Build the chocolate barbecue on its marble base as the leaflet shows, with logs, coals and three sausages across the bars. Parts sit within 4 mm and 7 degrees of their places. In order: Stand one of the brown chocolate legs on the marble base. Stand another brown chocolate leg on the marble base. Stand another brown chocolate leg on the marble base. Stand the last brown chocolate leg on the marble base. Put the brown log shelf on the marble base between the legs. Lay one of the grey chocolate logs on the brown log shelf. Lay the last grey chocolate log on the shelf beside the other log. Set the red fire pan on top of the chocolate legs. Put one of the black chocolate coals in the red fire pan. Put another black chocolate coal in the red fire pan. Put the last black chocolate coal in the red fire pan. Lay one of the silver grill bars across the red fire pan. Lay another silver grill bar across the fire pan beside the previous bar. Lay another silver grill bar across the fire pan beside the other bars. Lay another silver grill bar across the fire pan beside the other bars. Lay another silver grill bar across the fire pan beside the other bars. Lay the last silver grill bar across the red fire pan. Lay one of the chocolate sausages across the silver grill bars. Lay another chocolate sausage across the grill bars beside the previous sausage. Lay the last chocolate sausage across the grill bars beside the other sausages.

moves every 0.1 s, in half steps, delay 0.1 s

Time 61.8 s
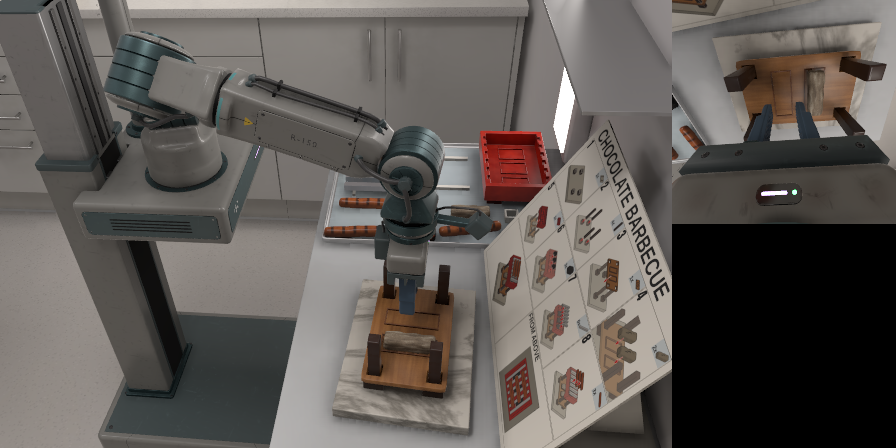C539 R516668412499600500482500402031e435591439

R525506609500496500500
R529508610
R535508607502496499500
R544508602502494499500
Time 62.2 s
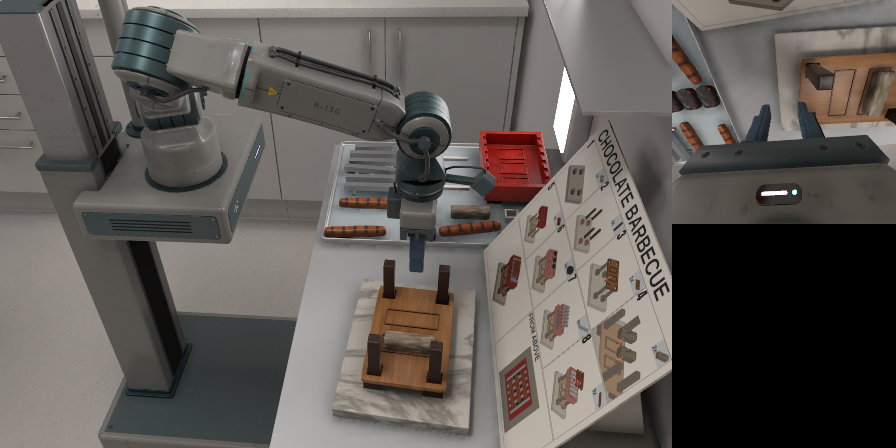C539 R522669434499600500484500401036e438585444

R549508600
R557508598500496500500
R560508595500496500500
R564510592500496500500
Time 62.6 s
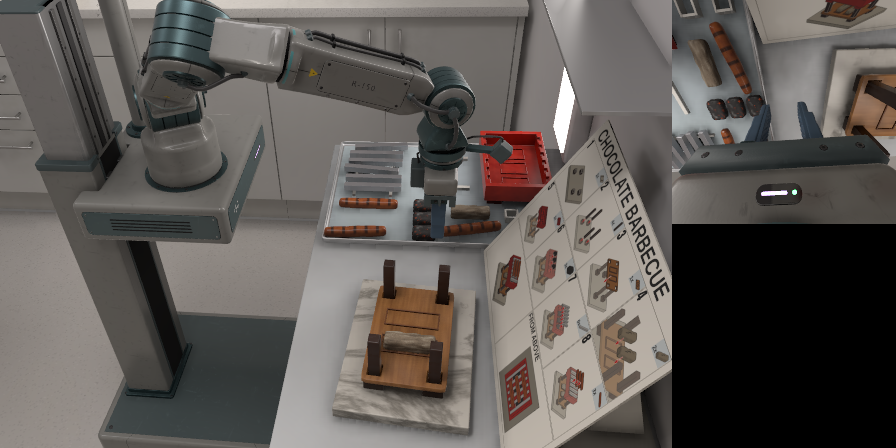C539 R533671455499600500487500401036e448584448

R563512590
R561516589500496500500
R555518584
R541520563
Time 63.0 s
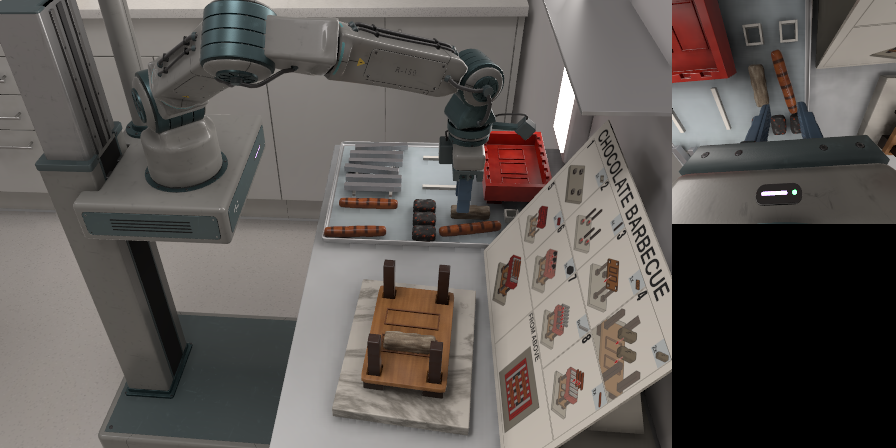C539 R546674473499600500490500400036e463588455

R524516541502498499500
R509510518
hold
hold
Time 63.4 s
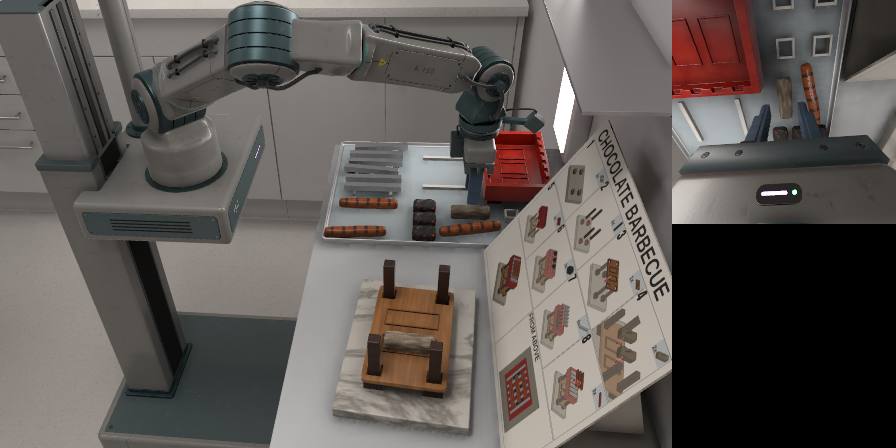C539 R550677480499600500491500400036e470591458

R500498500
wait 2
R500510500
R499522498500502500500
R498534499500504500500
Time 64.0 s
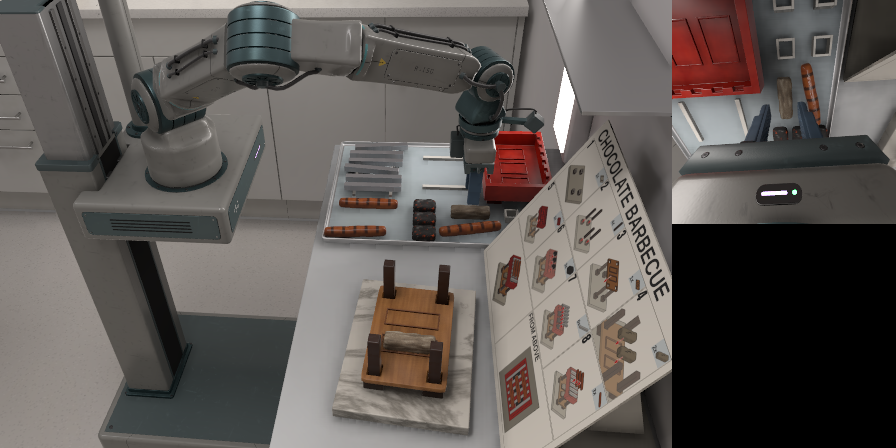C539 R550677480499600500491500400036e470591458

R498540499
R498538501
R500530500
R500514500
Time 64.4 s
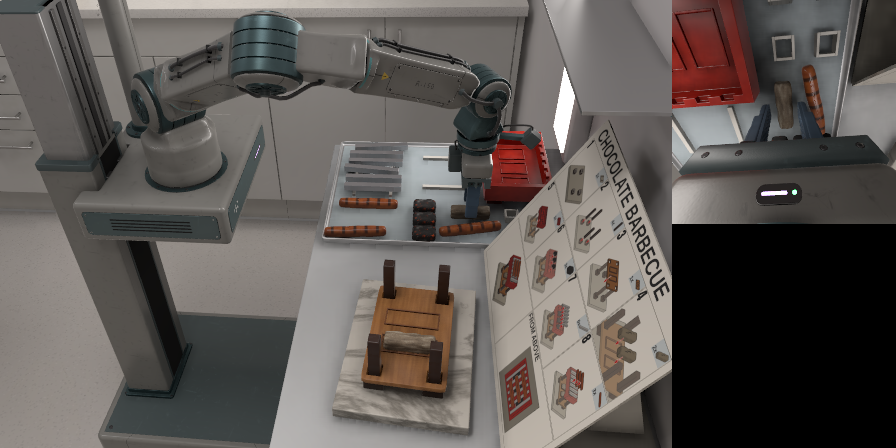C539 R550685480499600501489500401036e472595457

hold
hold
R500500500500502500464
hold
